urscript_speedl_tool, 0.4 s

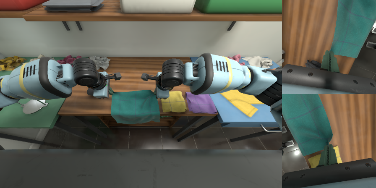R 84 410 304, -10 94 32, 4 -32 95, 2. L -163 409 305, 10 94 31, 4 31 -95, 1. Base. Head 0 54. Camera 1271, 0 81 58, 100 0 0

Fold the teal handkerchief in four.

speedl(in_tool([-0.003, 0.110, 0.042, -0.14, 0.01, 0.01]), a=5) # right
rq_move(244) # right
speedl(in_tool([-0.001, -0.114, 0.042, 0.15, 0.00, 0.00]), a=5) # left
rq_move(255) # left
set_base([0.000, 0.000, 0.000])
set_head([0.00, 0.00])
